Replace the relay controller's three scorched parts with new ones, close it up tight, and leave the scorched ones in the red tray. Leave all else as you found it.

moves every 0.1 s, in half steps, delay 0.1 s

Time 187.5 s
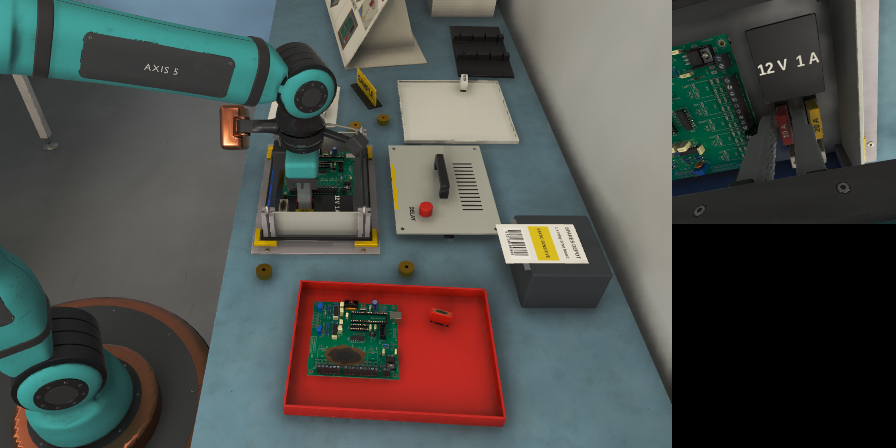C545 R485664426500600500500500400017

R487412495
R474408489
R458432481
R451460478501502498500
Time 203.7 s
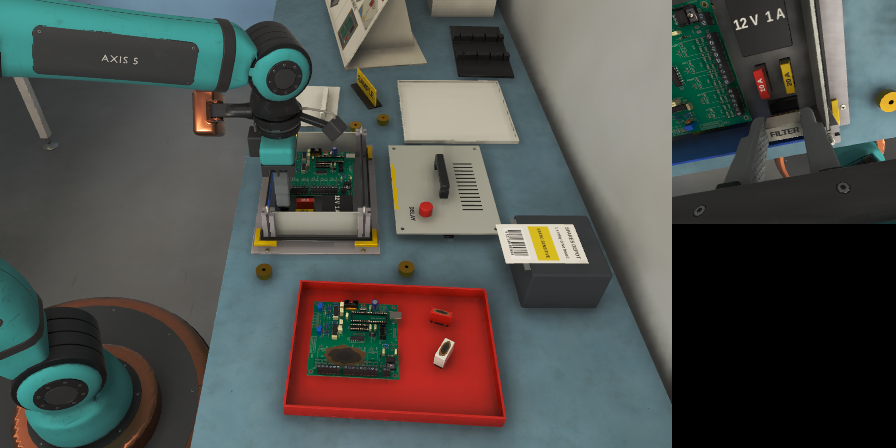C545 R477657422500600500500500400031

hold
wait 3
R499498502
R499500502
hold
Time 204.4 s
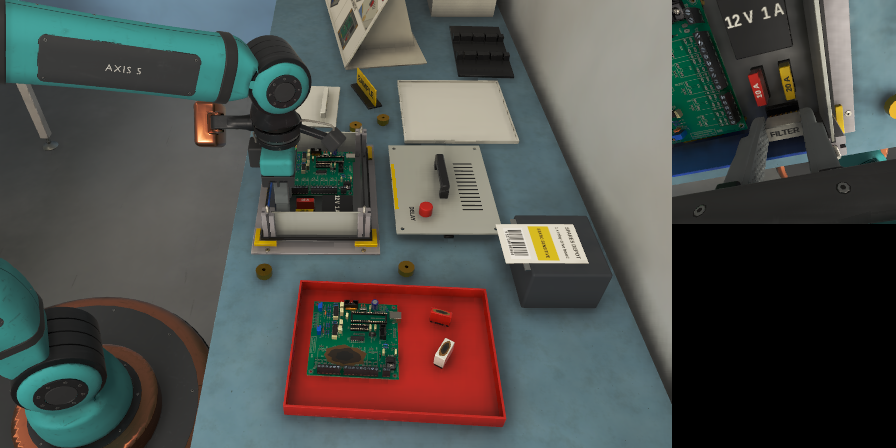C545 R477659422500600500500500400031

hold
hold
R498506499
R500514500
R500524500
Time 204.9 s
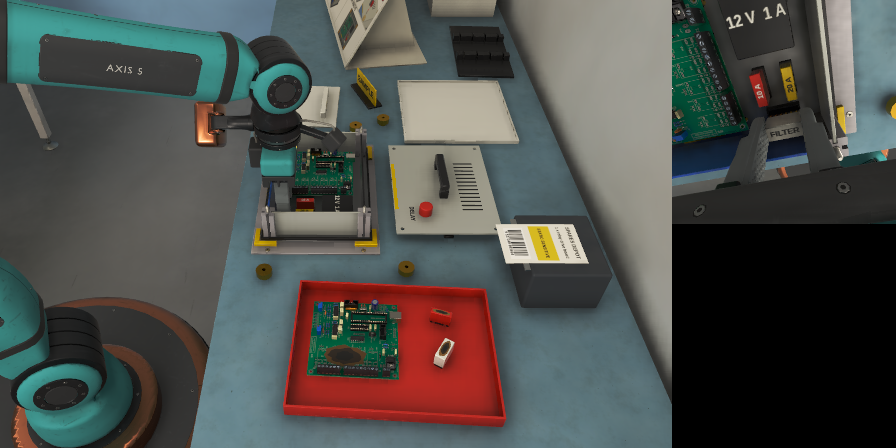C545 R477660422500600500500500400031

R499528502
R497530501
R497530501
R498532499
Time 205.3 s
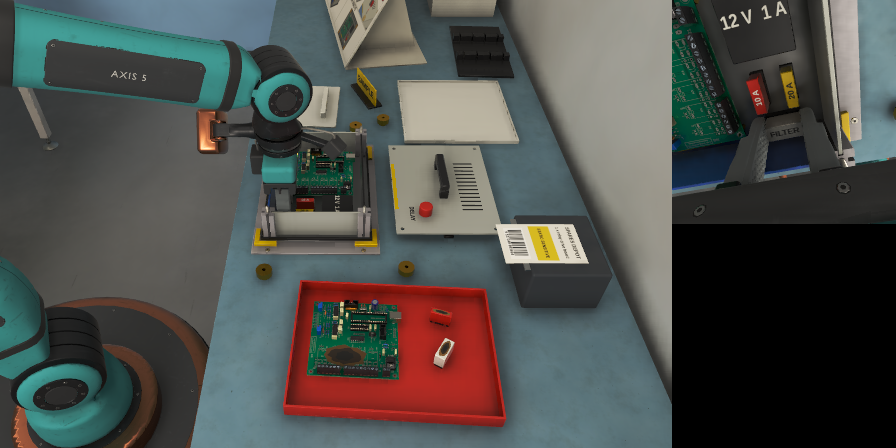C545 R477663422500600500500500400031

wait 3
R498522499
R497514501
R497504501
R497496501
hold
R498494499
hold
hold
R498494499500500500510
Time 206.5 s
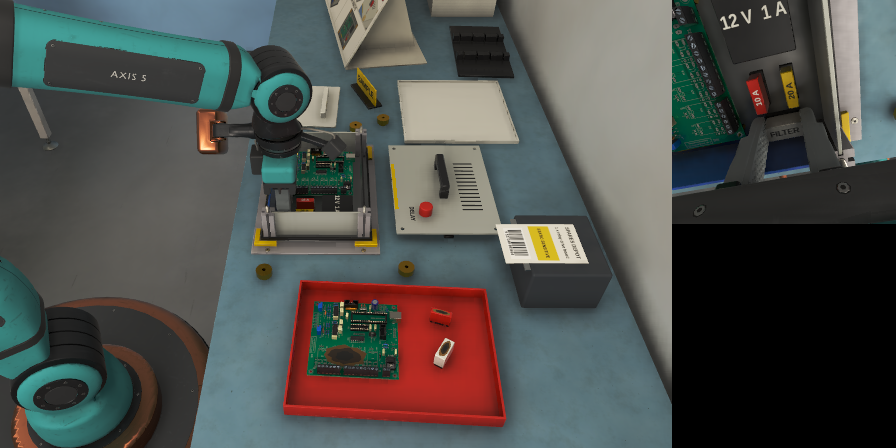C545 R477663422500600500500500400031

R498494499500500500508
hold
hold
hold
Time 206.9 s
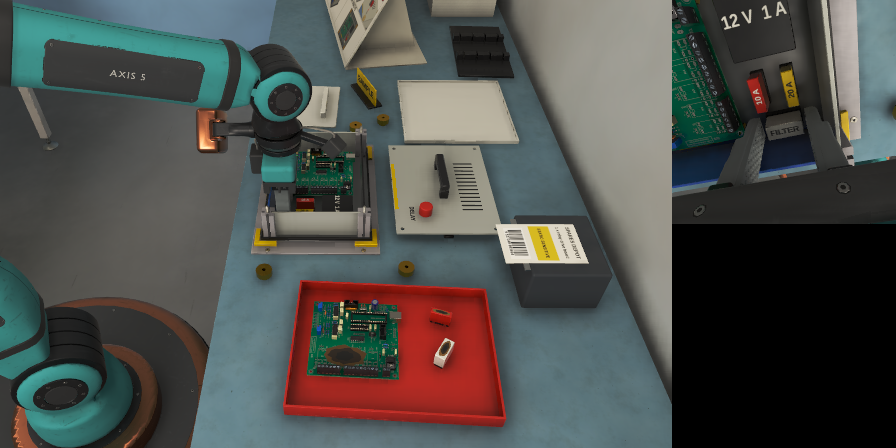C545 R477662422500600500500500400039

hold
R497460501
R500422500500504500500
R509382503500522500500
R527372508500546500500
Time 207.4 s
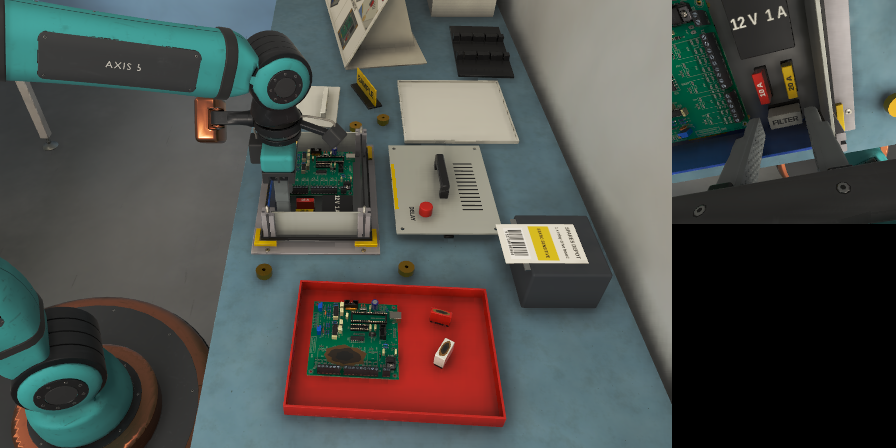C545 R477653422500600500497500400039

R566390518500566500500
R604418529500576500500
R636454536500578500500
R651478542498580499500
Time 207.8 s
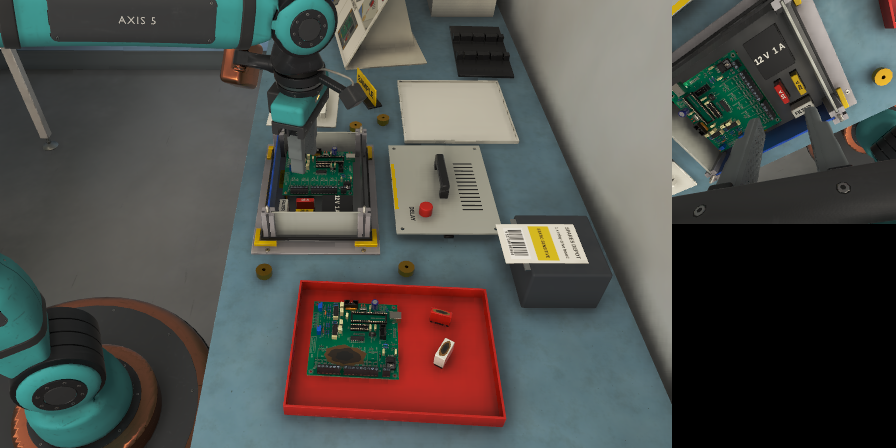C545 R491637426500600500459500409039

R656492544498580499500
R658498545499580497500
R658502545501578498500
R655510541501578498500
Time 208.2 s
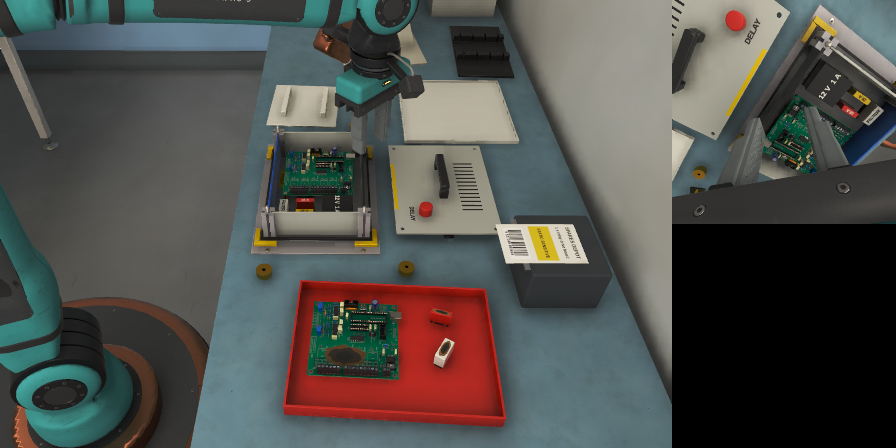C545 R517636434499600499423499436039

R644530537501578498500
R628552534501580498500
R593572525501580498500
R560580517501576498500
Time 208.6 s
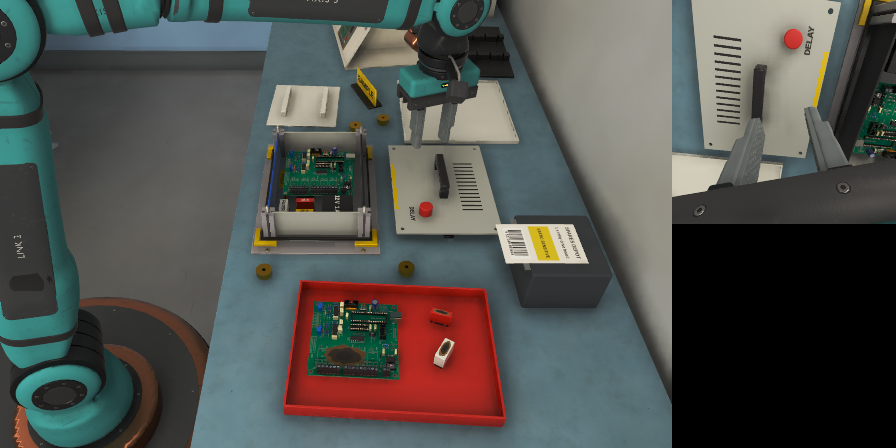C545 R539643440499600500403499477039

R527560508501554498500
R510532502
hold
hold
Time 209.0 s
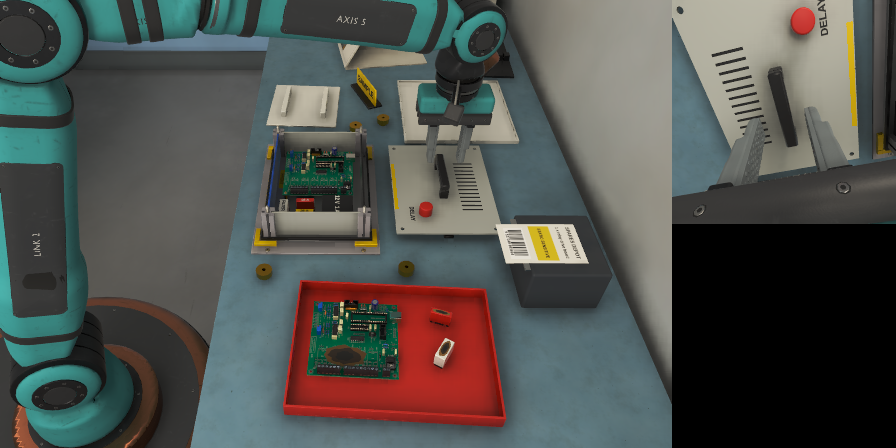C545 R543651441499600500400499500039

R498500499
hold
hold
R497526497
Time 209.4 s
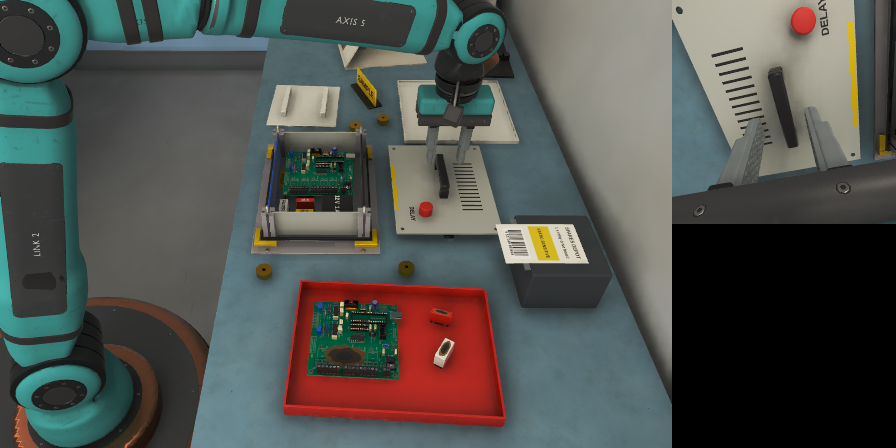C545 R543652441500600500400500500039

R497550497
R497566497
R498556499
R498534499
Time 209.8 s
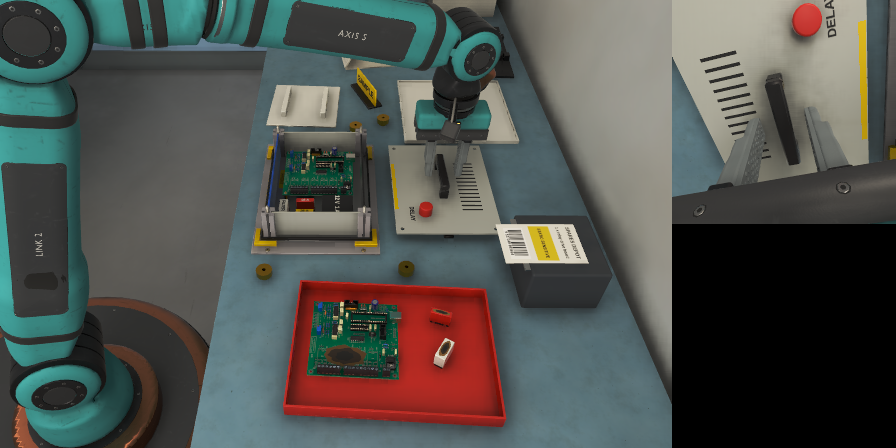C545 R543661441500600500400500500039

hold
hold
hold
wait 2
R498496499500500500462
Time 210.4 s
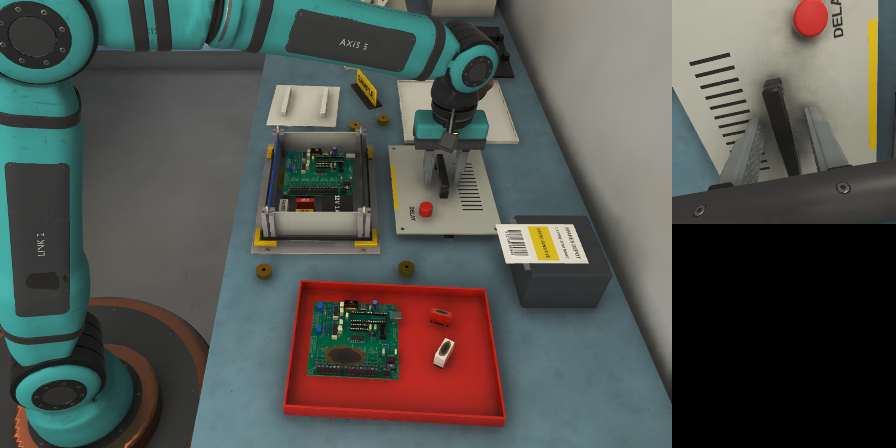C545 R543663441500600500400500500039

hold
hold
hold
R499492497
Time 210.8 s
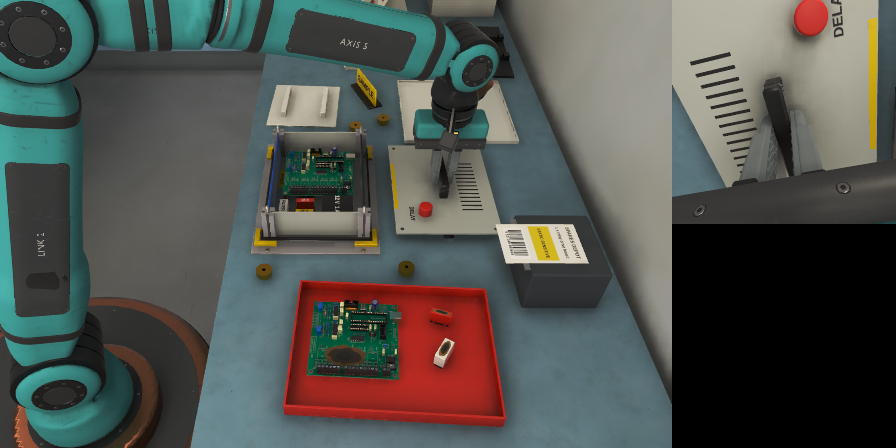C545 R543663441500600500400500500013

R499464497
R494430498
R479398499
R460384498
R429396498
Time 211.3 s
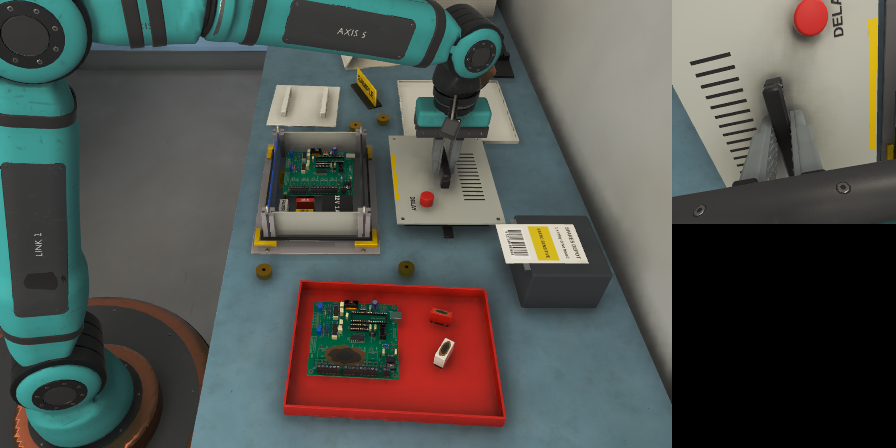C545 R542652441500600500400500500013

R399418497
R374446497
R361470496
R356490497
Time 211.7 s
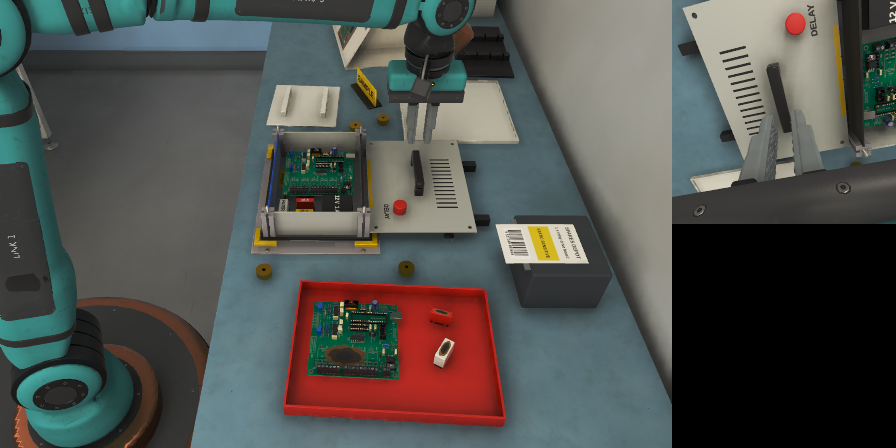C545 R526639440500600500400500500000

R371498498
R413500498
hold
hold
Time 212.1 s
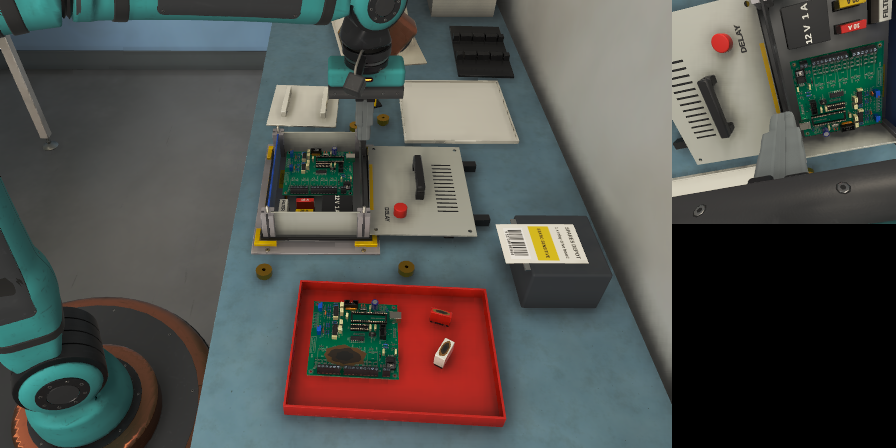C545 R506639440500600500400500500000

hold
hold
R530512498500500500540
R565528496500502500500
